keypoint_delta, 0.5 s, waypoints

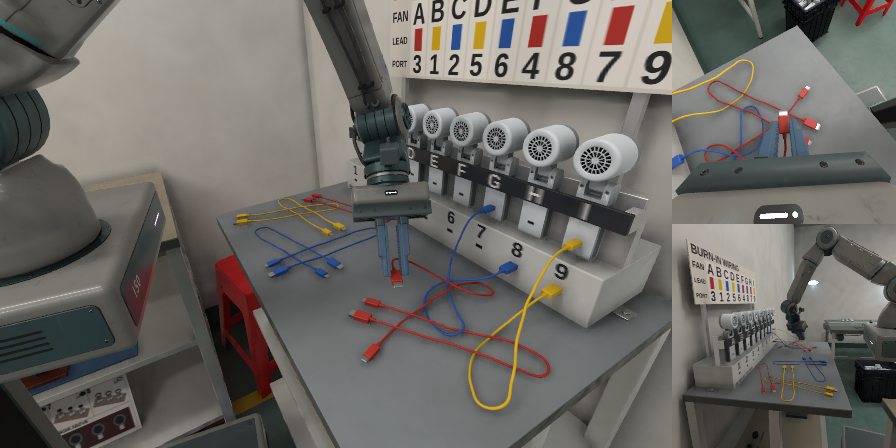R 67 293 411, 1 82 -58, -100 0 -2, 15. Camera 1173, -3 46 88, 100 7 0

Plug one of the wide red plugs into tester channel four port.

R448496569574500553615500526
